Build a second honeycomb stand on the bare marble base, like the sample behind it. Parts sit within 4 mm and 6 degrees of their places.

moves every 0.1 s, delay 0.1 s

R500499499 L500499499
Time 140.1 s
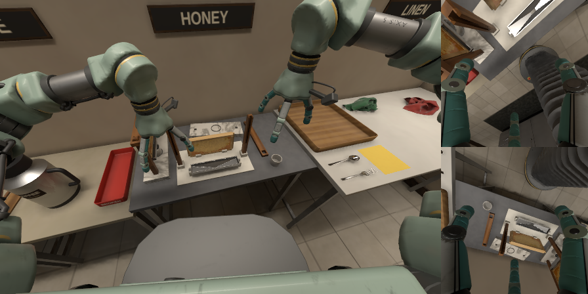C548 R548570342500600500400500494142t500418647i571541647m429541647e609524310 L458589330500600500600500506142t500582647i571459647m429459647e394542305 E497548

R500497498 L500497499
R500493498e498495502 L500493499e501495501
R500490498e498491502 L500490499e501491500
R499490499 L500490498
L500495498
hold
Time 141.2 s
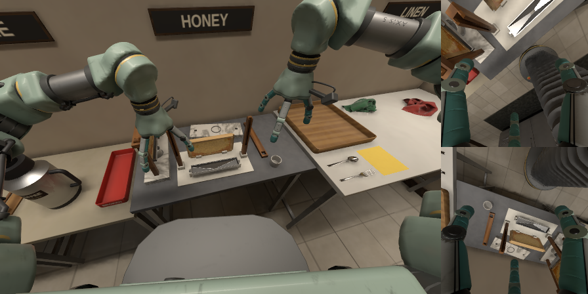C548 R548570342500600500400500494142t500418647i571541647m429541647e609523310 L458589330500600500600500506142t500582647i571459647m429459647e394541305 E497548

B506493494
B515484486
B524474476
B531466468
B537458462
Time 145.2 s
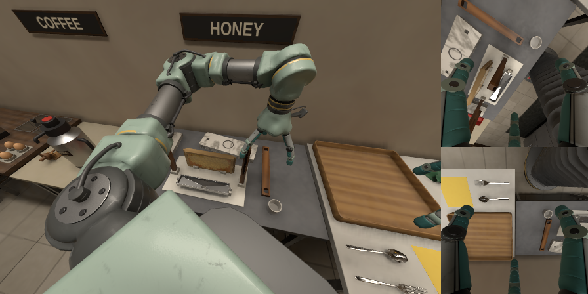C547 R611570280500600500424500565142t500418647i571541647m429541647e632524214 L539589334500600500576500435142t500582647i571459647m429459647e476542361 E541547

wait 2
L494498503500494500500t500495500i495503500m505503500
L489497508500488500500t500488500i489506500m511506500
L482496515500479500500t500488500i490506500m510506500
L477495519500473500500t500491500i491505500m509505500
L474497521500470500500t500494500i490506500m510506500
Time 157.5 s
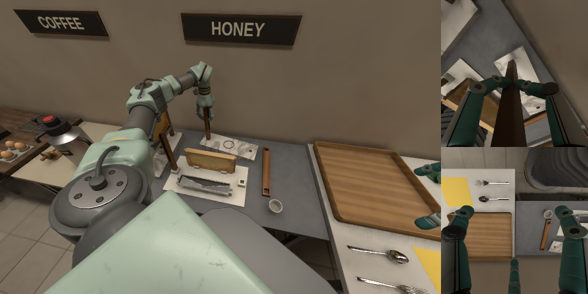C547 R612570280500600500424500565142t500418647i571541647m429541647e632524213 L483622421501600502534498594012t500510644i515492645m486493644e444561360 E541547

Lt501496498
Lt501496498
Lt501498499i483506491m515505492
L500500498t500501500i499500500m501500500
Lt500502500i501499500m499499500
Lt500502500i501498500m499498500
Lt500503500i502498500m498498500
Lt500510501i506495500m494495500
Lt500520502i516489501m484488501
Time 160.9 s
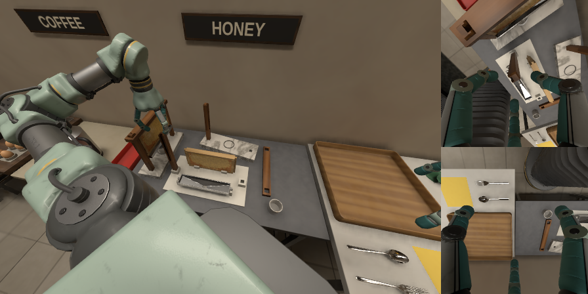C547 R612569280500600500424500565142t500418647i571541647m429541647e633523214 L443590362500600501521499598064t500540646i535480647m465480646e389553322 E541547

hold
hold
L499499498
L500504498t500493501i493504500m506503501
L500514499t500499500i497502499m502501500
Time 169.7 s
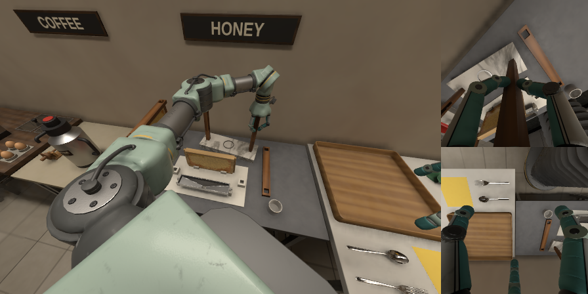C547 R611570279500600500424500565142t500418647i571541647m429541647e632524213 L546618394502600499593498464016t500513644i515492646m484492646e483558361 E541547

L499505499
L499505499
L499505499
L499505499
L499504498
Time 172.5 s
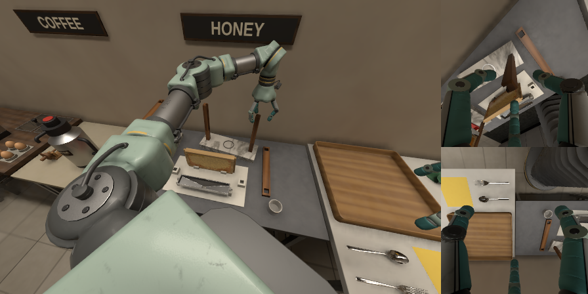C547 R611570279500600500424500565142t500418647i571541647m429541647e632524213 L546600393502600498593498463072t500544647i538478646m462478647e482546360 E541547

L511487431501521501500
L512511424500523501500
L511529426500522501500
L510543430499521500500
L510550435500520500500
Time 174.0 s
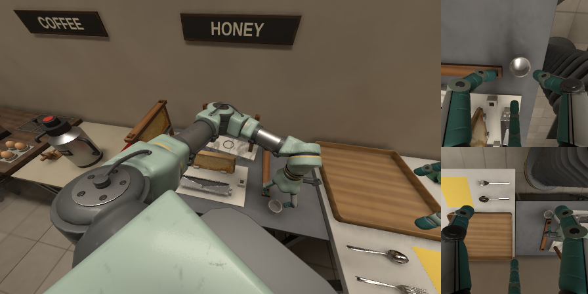C547 R611570280500600500424500565142t500418647i571541647m429541647e632524213 L560639318500600500537500407072t500544647i538478646m462478647e499574353 E541547

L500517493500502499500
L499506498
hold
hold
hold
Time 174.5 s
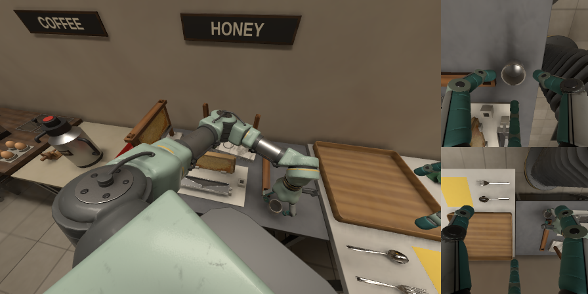C547 R611570280500600500424500565142t500418647i571541647m429541647e632524213 L561647314500600500532500405072t500544647i538478646m462478647e501580350 E541547

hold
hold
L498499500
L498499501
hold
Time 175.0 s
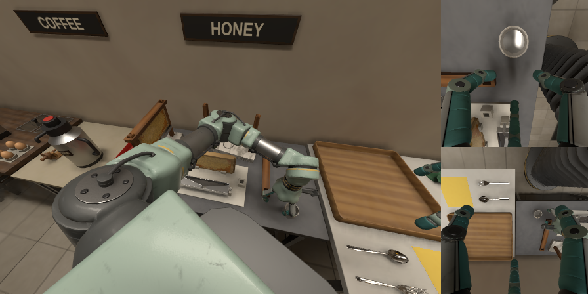C547 R611570280500600500424500565142t500418647i571541647m429541647e632524213 L560647314500600500532500405072t500544647i538478646m462478647e501580351 E541547

hold
hold
L511499497500495500500
L524499495500491500500
L539499491500485500500
L547498489500482500500
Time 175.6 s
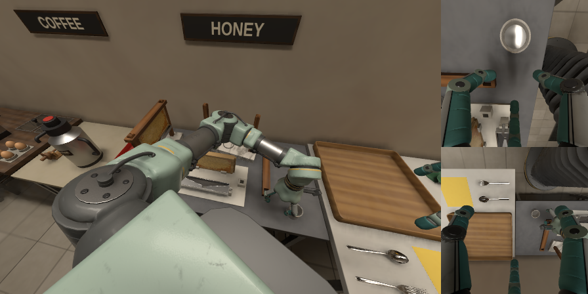C547 R611570279500600500424500565142t500418647i571541647m429541647e632524213 L563647313500600500536500407072t500544647i538478646m462478647e504580349 E541547

L545498489500483500500
L536498491500486500500
L521499495
L509498498500496499500
hold
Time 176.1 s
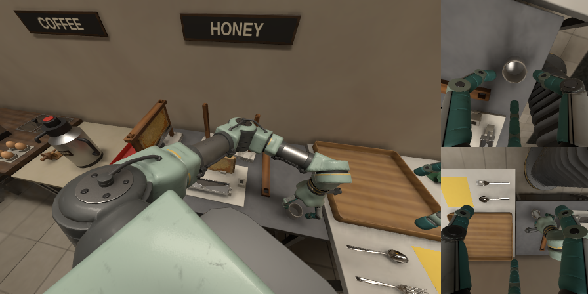C547 R611570280500600500424500565142t500418647i571541647m429541647e631524214 L580647310499600500555500417072t500544647i538478646m462478647e517581341 E541547

hold
hold
hold
L500510500
L500520500
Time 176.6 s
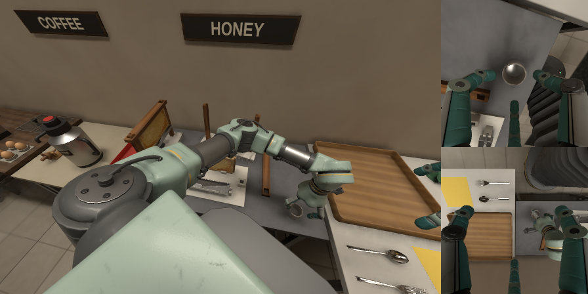C547 R611570280500600500424500565142t500418647i571541647m429541647e632524213 L581647310500600500556500417072t500544647i538478646m462478647e518581340 E541547

L500530500
L499532500501500499500
L499528500e498521491
L498522500
L498512500
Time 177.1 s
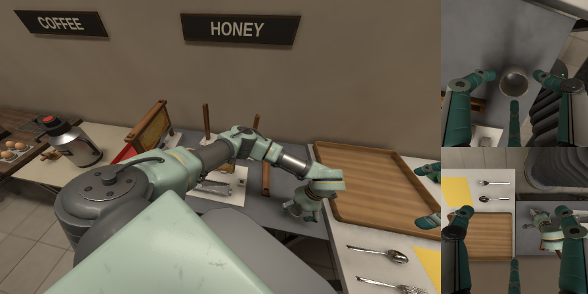C547 R611570280500600500424500565142t500418647i571541647m429541647e632524214 L581658310500600500556500417072t500544647i538478646m462478647e517587338 E541547

L498505500500500500500
hold
L499499500
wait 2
Lt500488500i491505501m510506500
hold
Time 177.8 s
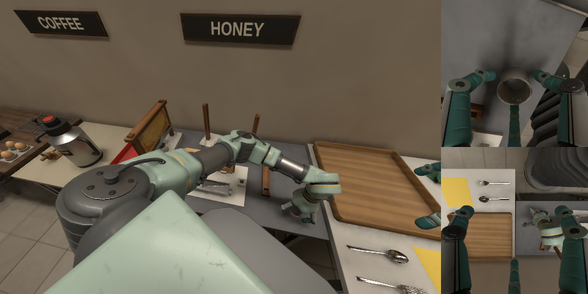C547 R611570280500600500424500565142t500418647i571541647m429541647e632523214 L581661310500600500556500417072t500544647i538478646m462478647e517590336 E541547

Li490505500m510506500
Li492504500m507504500
Lt500497500i491505499m509505500
Lt500496499i489506498m511506499
Lt500494499i487507497m513506498
Lt500493498i485507495m515507495
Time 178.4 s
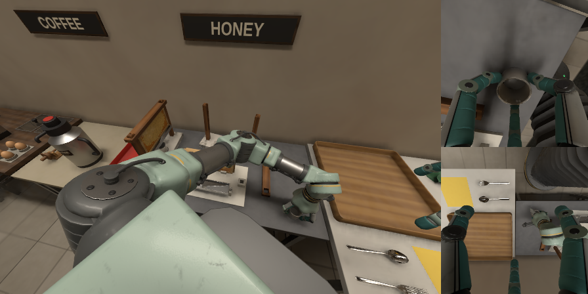C547 R611570280500600500424500565142t500418647i571541647m429541647e632523214 L581661310500600501556500417051t500534647i529484648m471484648e517590337 E541547

Lt500491497i484506495m516506495
Lt500490497i484505495
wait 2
L498488500
L496478502
L489468510
L479465519
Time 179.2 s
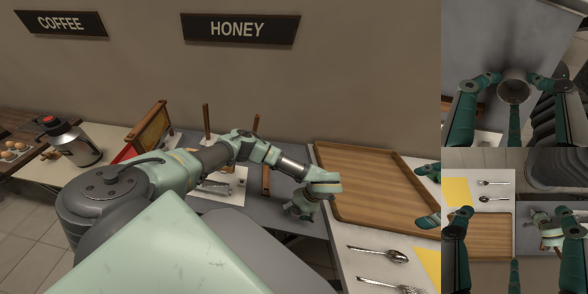C547 R611570280500600500424500565142t500418647i571541647m429541647e632523214 L581658310500600501556500417050t500533647i529484648m472484648e517588337 E541547

L468464530
L459464538e459478534
L454465543e453478534
L453465545e449477532
L453466545e450475528
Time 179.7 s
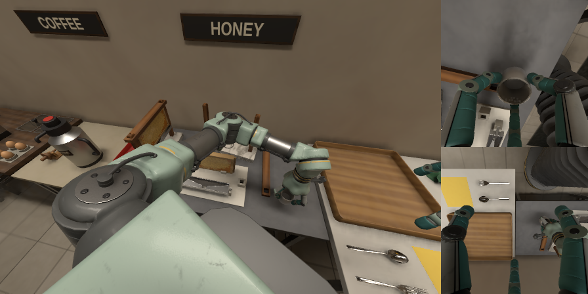C547 R611570280500600500424500565142t500418647i571541647m429541647e632524214 L569644322501600501556500417050t500533647i529484648m472484648e504579350 E541547

L454465546e448473525
L454465547e448473521
L455465548
L456466548
L457467549
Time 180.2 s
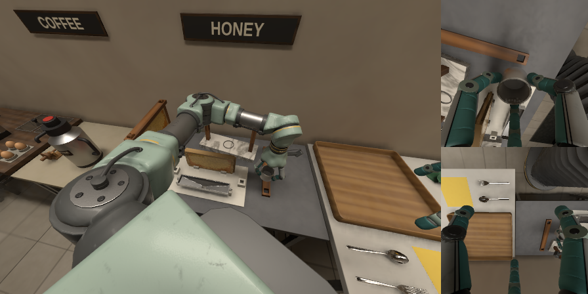C547 R611570279500600500424500565142t500418647i571541647m429541647e632524213 L550631341501600501556500417050t500533647i529484648m472484648e482568360 E541547

L458470551
L458473553
L458479555
L459483557
L461488560
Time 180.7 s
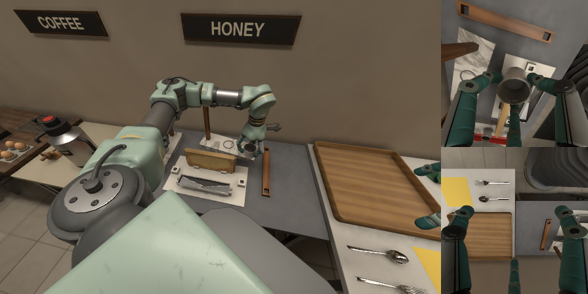C547 R611570279500600500424500565142t500418647i571541647m429541647e632524213 L533619363501600500556500417050t500533647i529484648m472484648e462558362 E541547

L464490562
L468494564
L472497566
L478504566500500501500
L483514562
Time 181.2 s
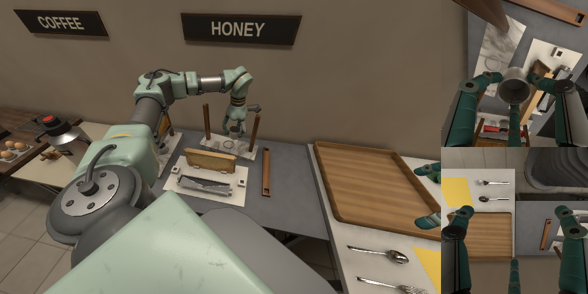C547 R611570279500600500424500565142t500418647i571541647m429541647e632524213 L518616389500600500556500417050t500533647i529484648m472484648e452554362 E541547

L490533546
L495551527
L498563511
L499565502
L500556499
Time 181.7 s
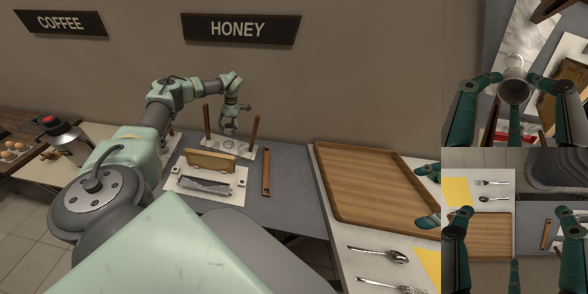C547 R611570279500600500424500565142t500418647i571541647m429541647e632524213 L513631407500600499556500417050t500533647i529484648m472484648e460560362 E541547

L500544498
L500526498
hold
hold
hold
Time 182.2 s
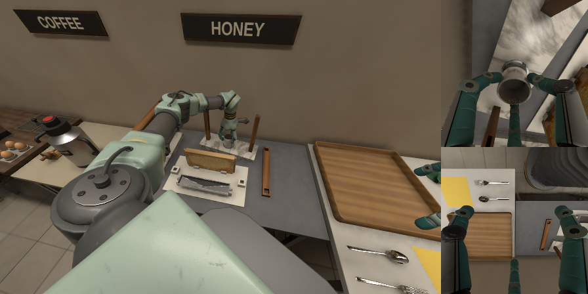C547 R611570279500600500424500565142t500418647i571541647m429541647e632524213 L513648407500600500556500417050t500533647i529484648m472484648e463570361 E541547

hold
hold
hold
L500498498
L501497497
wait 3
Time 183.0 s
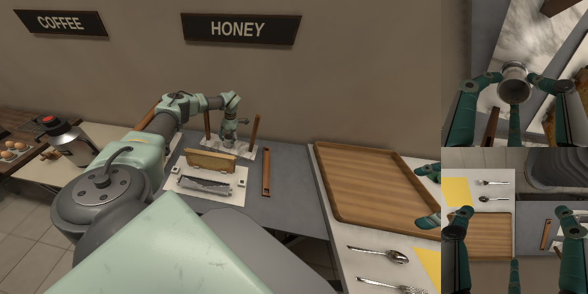C547 R611570279500600500424500565142t500418647i571541647m429541647e632524213 L514648407500600500556500417050t500533647i529484648m472484648e463570361 E541547

hold
L500502499501500500500
L500506499501500501500
L500509499
L501509499501500501500
L501509498501500501500
L500509498
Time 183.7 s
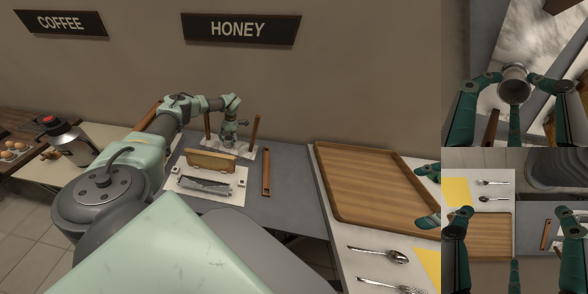C547 R611570279500600500424500565142t500418647i571541647m429541647e632524213 L514650407499600501556501417050t500533647i529484648m472484648e464572361 E541547

L499506498
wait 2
Lt500499500i497502499m503502499
Lt500499500i499501500m501501500
L500498499t500501500i501500500m499500500
Lt500502500i501499500m499499500
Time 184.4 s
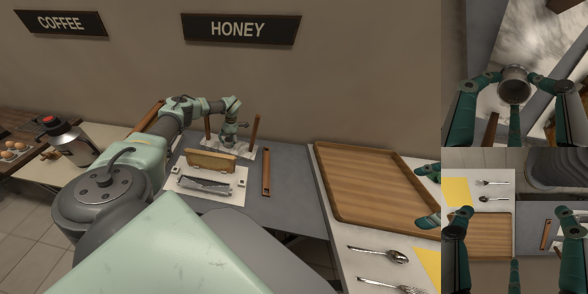C547 R611570279500600500424500565142t500418647i571541647m429541647e632524213 L514653407498600501556502417053t500534647i530483648m470483649e465573360 E541547

Lt500503500i502498500m498498500
Lt500504500i503498500m497498500
Lt500511500i509494499m490494499
L499498498t500507500i508495499m492495499
Li505497498m495497498
Li501499499
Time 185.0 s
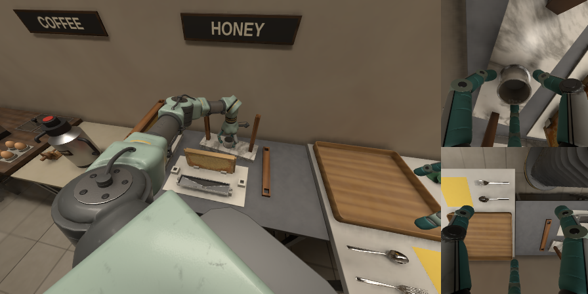C547 R611570279500600500424500565142t500418647i571541647m429541647e632524213 L514653407498600501556502417073t500544647i538478647m461478648e465573360 E541547

L499491498t500507499i506497499m494497499e502501500
L500478499t500515499i513492500m487493499
L499459498t500521500i518489500m482490500
L499441497500501500500
L497428492500502500500t500508500
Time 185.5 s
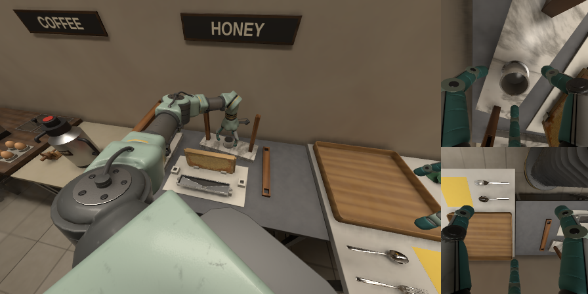C547 R611570279500600500424500565142t500418647i571541647m429541647e632524213 L514646407498600501556502417108t500562647i553469647m446469647e463571361 E541547

L495421489500503500500
L489428476499507500500
L481446459498513499500
L472470442497519499500
L467491432497523499500
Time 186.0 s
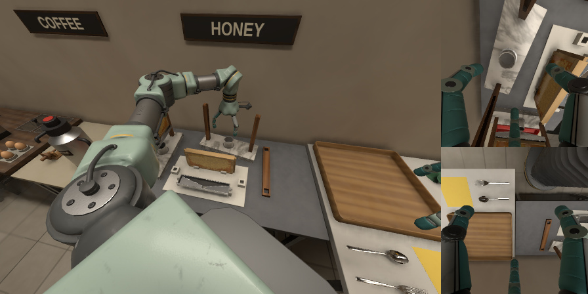C547 R611570279500600500424500565142t500418647i571541647m429541647e632524213 L510619398499600501547501412117t500567647i557466646m442467647e452555362 E541547

L464504427497525499500
L464510425497525499500
L464512424496525499500
L465512424496525500500
L466516425496525500500
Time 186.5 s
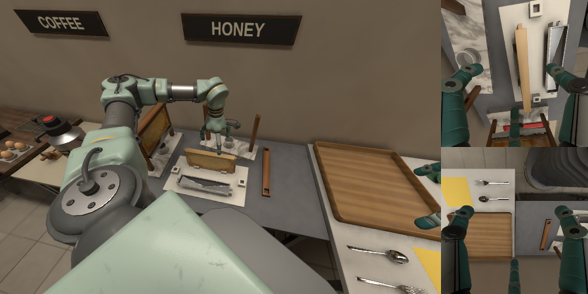C547 R612570280500600500424500565142t500418647i571541647m429541647e633524213 L496620369500600498514498401117t500567647i557466646m442467647e429554355 E541547

L467521427496525500500
L470533435497522500500
L476546449497517500500
L484551465498511500500
L491547480498506500500
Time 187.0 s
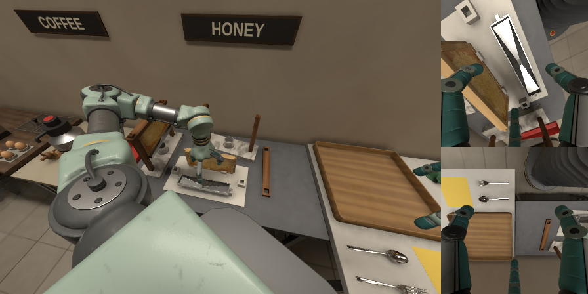C547 R612570280500600500424500565142t500418647i571541647m429541647e633524214 L484633343499600494483494402117t500567647i557466646m442467647e416558349 E541547

L496534489
L498518495500501500500
hold
L500500499
hold
